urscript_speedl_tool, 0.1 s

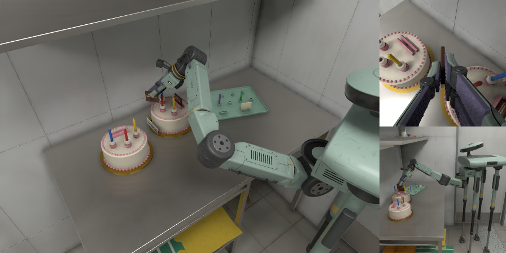R -147 655 944, -67 72 15, 22 0 98, 5. Base. Camera 897, 0 67 75, 100 0 0

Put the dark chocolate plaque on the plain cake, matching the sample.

speedl(in_tool([0.045, -0.071, 0.074, 0.46, 0.00, -0.48]), a=5)
rq_move(255)
set_base([0.000, 0.000, 0.00])
